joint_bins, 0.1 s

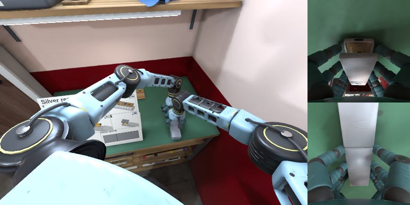R joints 81 -12 -112 57 90 -64 -54, 471 115 36, 7 5 -100, -57 82 0, 42, tips 19 -29 130, 19 29 131, -19 29 131, -19 -29 131. L joints 80 18 -117 46 -56 73 -35, 523 151 13, -30 -20 -93, 57 -82 0, 58, tips 19 37 119, 19 -37 121, -19 -37 121, -19 36 121. Torso joints 731. Base. Head 31 50. Camera 120 41 626, 54 33 -77, 52 -85 0

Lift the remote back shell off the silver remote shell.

128 124 129 121 130 123 124 61 128 128 128 128 128 128 128 128 128 128 128 128 131 131 127 135 126 125 132 138 128 128 128 128 129 127 128 128 128 128 129 128 128 128 128 128 128 128
